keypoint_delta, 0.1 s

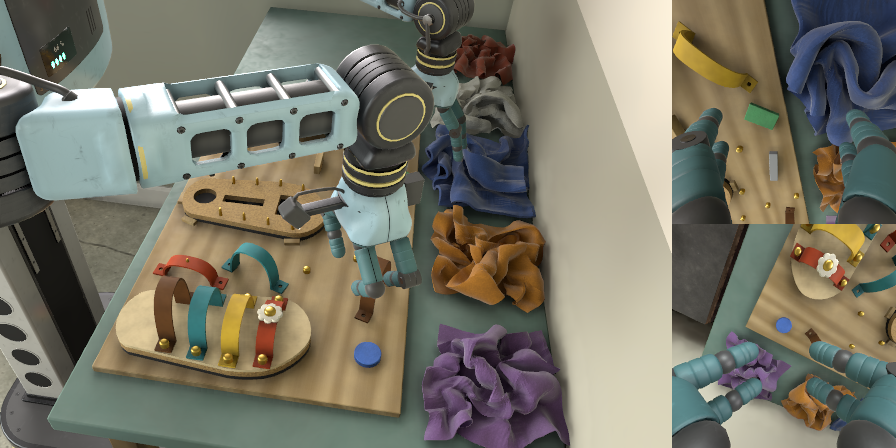R 48 481 430, 0 100 0, -37 0 93, 39, tips 19 -28 112, 19 28 112, -19 28 112, -19 -28 112. L 167 573 817, 0 100 -1, 94 0 -34, 112, tips 19 66 131, 19 -66 131, -19 -66 131, -19 66 131. Base. Camera 663, 3 69 72, 100 -4 0

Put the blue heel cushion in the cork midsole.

R500531499502499497499499505t500500500i500500500m500500500r500500500 L500500500483500506517500493t500488500i500512500m500512500r500488500 B500500500
